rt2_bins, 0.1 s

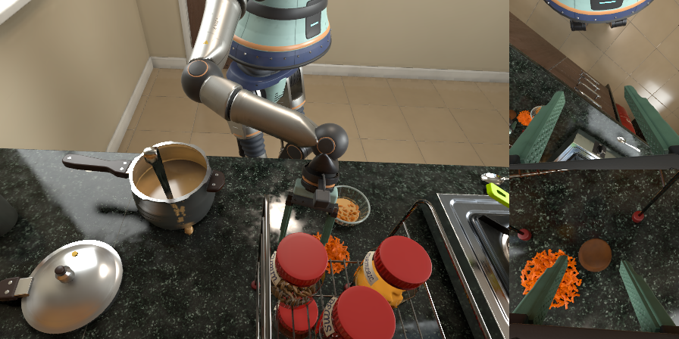R 536 -484 900, 23 -40 -89, -87 -50 0, 70. L 282 -41 1258, 0 0 -100, 0 100 0, 80. Camera 660 -771 1480, -44 47 -76, 70 72 4

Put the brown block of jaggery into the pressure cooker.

0 130 125 122 129 128 128 32 128 128 128 128 128 128 0
